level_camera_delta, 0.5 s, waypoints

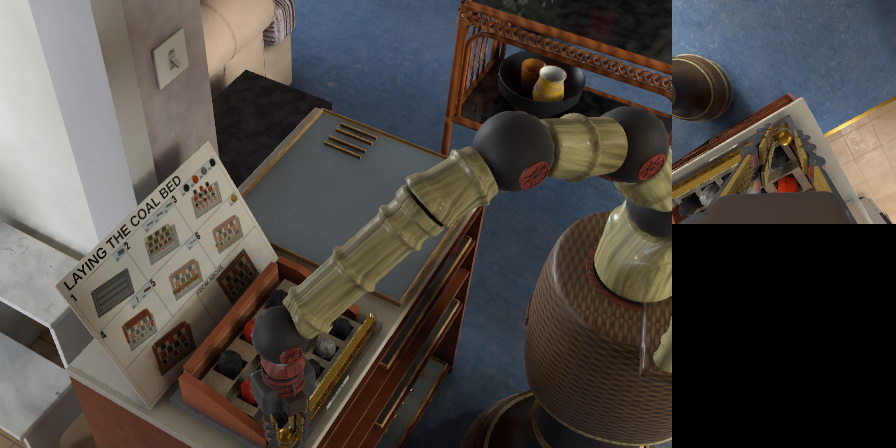R -71 1282 714, -1 100 0, -85 0 -52, 33. Base. Camera 1369, 1 73 68, 100 -1 0

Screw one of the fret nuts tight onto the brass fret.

R500500501500375499500 B500500500
